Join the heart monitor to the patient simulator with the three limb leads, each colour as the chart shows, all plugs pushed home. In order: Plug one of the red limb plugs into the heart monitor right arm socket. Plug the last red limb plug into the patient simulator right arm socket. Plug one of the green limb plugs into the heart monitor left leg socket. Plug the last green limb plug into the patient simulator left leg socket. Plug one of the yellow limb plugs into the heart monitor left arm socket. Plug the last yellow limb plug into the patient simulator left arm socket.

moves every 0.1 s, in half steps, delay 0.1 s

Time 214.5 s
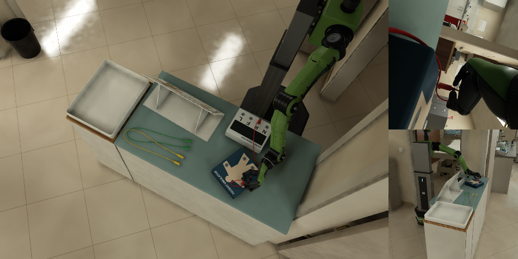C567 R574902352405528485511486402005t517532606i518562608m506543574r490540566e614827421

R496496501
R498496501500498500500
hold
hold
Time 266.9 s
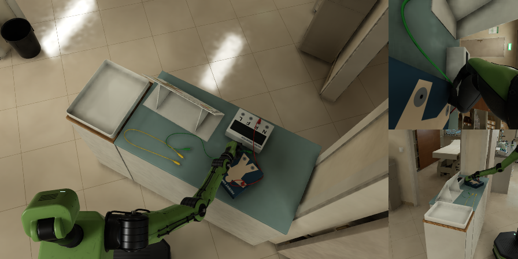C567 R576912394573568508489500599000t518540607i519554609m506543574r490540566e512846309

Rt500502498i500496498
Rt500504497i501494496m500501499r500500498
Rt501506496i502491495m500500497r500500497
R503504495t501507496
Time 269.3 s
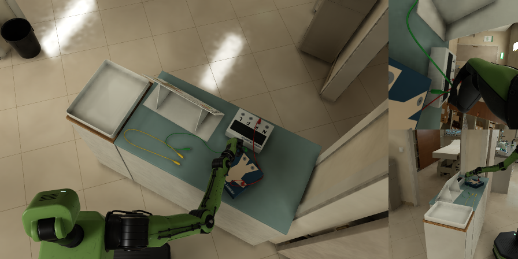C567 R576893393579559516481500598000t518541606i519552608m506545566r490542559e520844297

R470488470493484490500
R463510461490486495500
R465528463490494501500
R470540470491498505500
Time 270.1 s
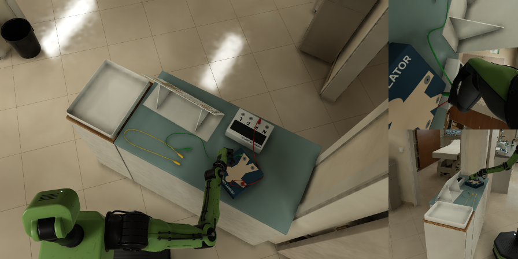C567 R564901381578560518471510595000t518541606i519552608m506545566r490542559e522844283

R479532479495500506500
R481528481497500505500
R482526483497502505500
R485524484497502505500
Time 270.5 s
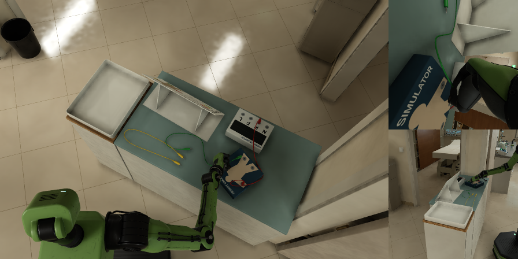C567 R560907378576563516471511595000t518541606i519552608m506545566r490542559e519846280

R487520485
R491512490499500503500
R492506496
hold
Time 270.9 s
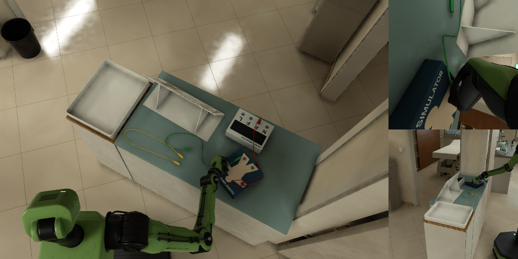C567 R558911375574565514471512595000t518541606i519552608m506545566r490542559e518848279

hold
R500498500
hold
hold
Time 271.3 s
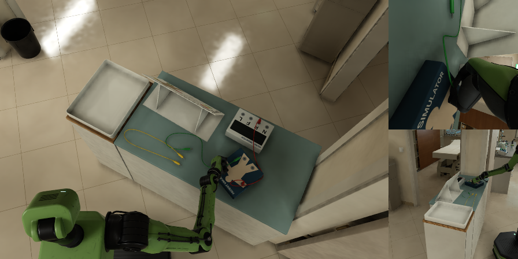C567 R557911375574565514471512595000t518541606i519552608m506545566r490542559e518848279

hold
R500500500m500499501
Rt500499499i500501498m500500502r500499502
Rt500493500i499508499m500501504r500499505
Rt499489500i498512499m500501504r500498507
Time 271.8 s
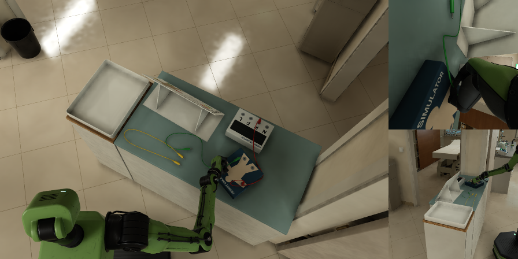C567 R558911375574565514471512595000t518541606i519553608m506544567r490542559e518848279

Rt500489501i498511500m500501504r500499505
Rt500494500i499506500m500500502
Rt500498500m500500502
hold
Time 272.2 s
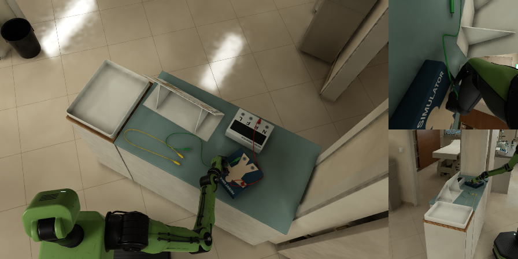C567 R558911375574565514471512595011t517529606i517565608m506545572r490540566e518848279

R500498500m500499501
R500488500m500499501
R500474500
R497458499501502497500m500499501
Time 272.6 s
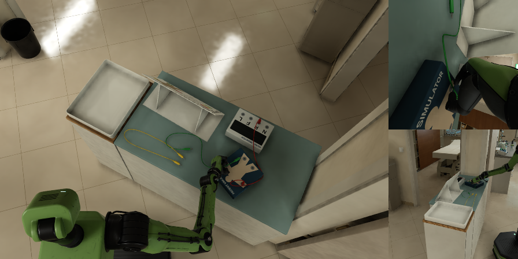C567 R558910375574565514471512595010t517529606i518565607m506544573r490540566e518847279

R499448498502504499500
R507432496503518501500
R518424490502534506500
R528422483504550507500
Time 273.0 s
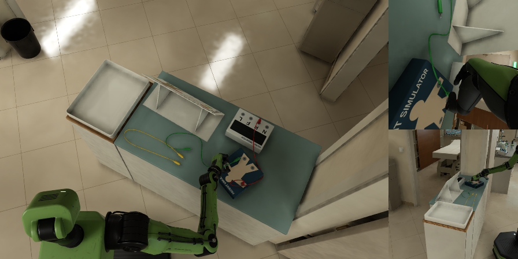C567 R558900374575565511476511596010t517529606i518565607m506543574r490540566e524842276

R534428475504556507500
R532442473506550505500
R523458478505538503500
R513476488503520501500
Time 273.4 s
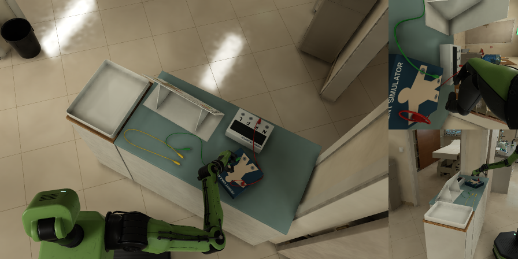C567 R564886369572569488510507599010t517529606i518565607m506543574r490540566e530835279

hold
hold
hold
R500500500500500500500 B500500498
B500500489
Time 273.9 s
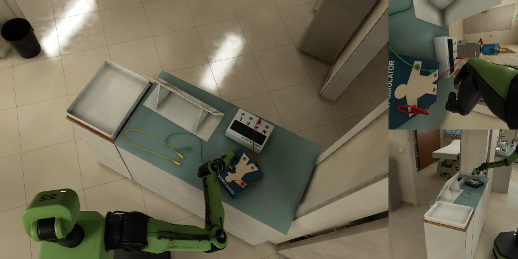C567 R565883367570569482519506598010t517529606i518565607m506543574r490540566e531834279

B500500472
R501500497 B500500454
B500500440
R503500495500500500500 B500500432
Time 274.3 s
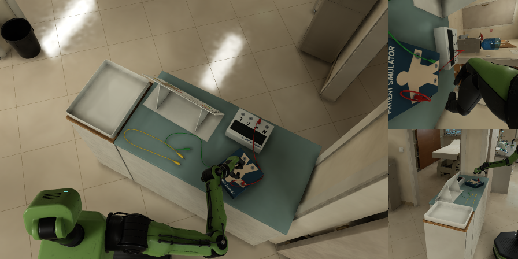C567 R572883357569569477526506596010t517529606i518565607m506543574r490540566e532834272

B500500431
B500500436
B500500447
R499498503 B500500463
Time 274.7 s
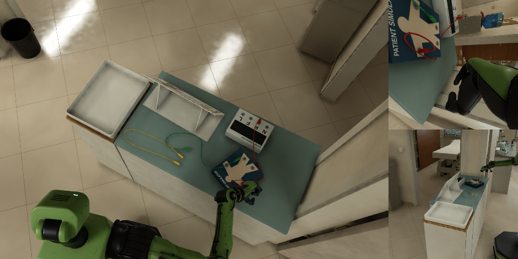C567 R588883326563569465544506590010t517529606i518565607m506543574r490540566e532834250

B500500482
R498498507 B506500503
B518500523
B534501542
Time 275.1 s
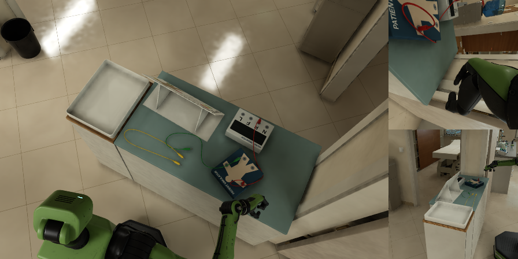C567 R591883315561569461550506587010t517529606i518565607m506543574r490540566e531834244

R502502512 B547502557
B555503567
R499502511 B558504570
B556504567
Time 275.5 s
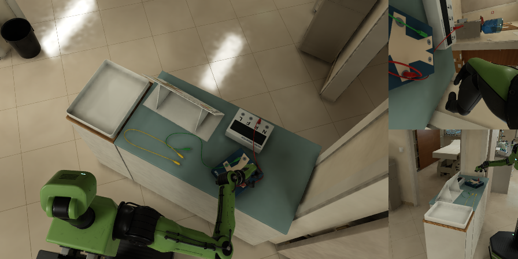C567 R586883357566569470536506593010t517529606i518565607m506543574r490540566e536834277

B549503557
B537502542
R500498492 B522501525
hold
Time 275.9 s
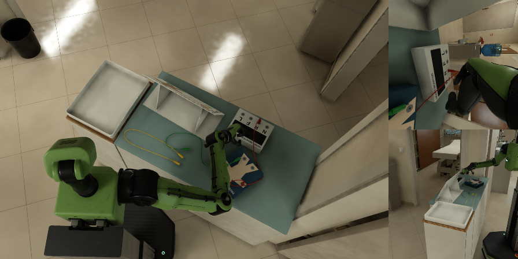C567 R573883404570569481520507598010t517529606i518565607m506543574r490540566e537835316

R502496487
hold
hold
hold
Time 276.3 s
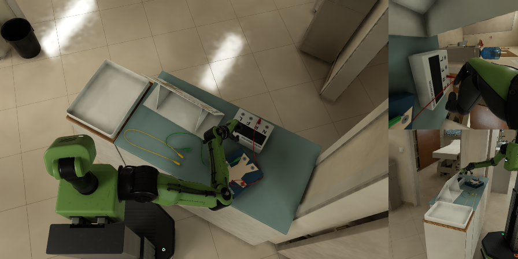C567 R571883407570569482519506598010t517529606i518565607m506543574r490540566e537834319

R499504498508514506500 B500500500
R500504485517528514500
R500504473526544517500
R499506471531552520500
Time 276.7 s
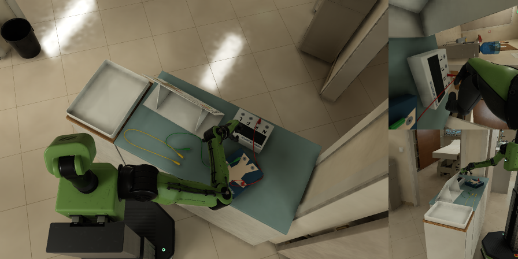C567 R571883406565573480528502596010t517529606i518565607m506543574r490540566e537834319

R499510471534558521500
R499512471535560518500
R499512469534560517500
R498510467536560514500
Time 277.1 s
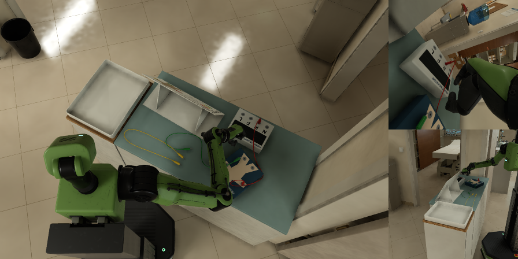C567 R570886399545586477563488576010t517529606i518565607m506543574r490540566e537834318

R496510468537560512500
R496510468536560510500
R495512470538560507500
R495512470537560505500
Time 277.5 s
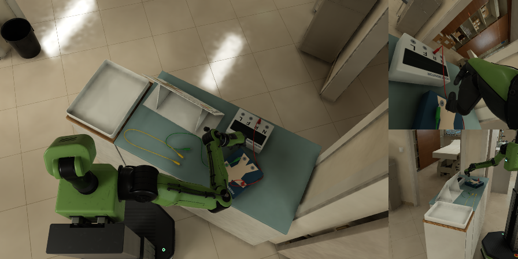C567 R569889393529595485590479538010t517529606i518565607m506543574r490540566e536835317

R492512469537562503500
R492512469536562501500
R491510471535562499500
R491510471535562498500
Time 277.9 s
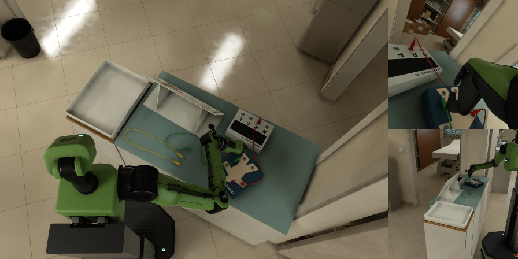C567 R567891387523597500597477491010t517529606i518565607m506543574r490540566e534838316

R490510474534562496500
R488510476534562494500
R489506478533562492500
R490504482531562491500
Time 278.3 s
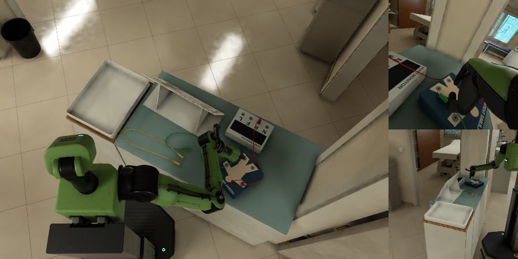C567 R566893383528595513582483446010t517529606i518565607m506543574r490540566e531842317

R493502490522552491500
R496502495517538493500
R499500498509520495500
hold
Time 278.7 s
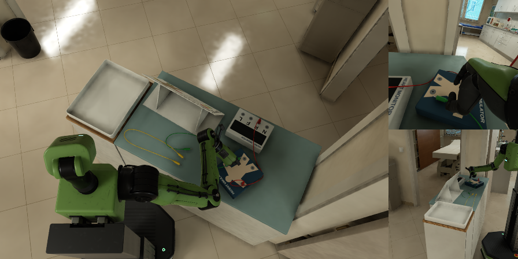C567 R564894380540590517556490418010t517529606i518565607m506543574r490540566e527845321

hold
R509526503504496501500
R521552506509492503500
R527566506511490503500
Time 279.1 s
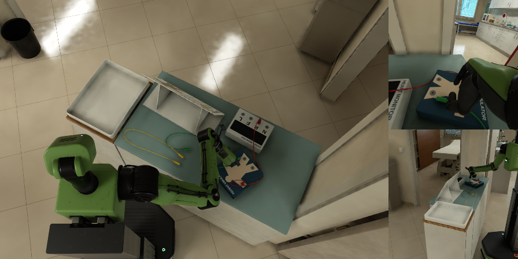C567 R565896381541590518554493416010t517529606i518565607m506543574r490540566e526846321

R527562506510490505500
R516554503504494507500
R505544503500498506500
R499530503498500507500
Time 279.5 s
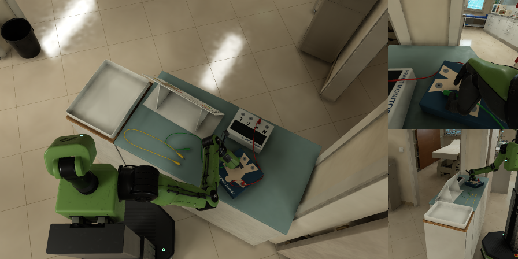C567 R570908382536590525559499419010t517529606i518565607m506543574r490540566e525847321

R498520501497500505500
R499512498
R500506500
R500502500498500501500
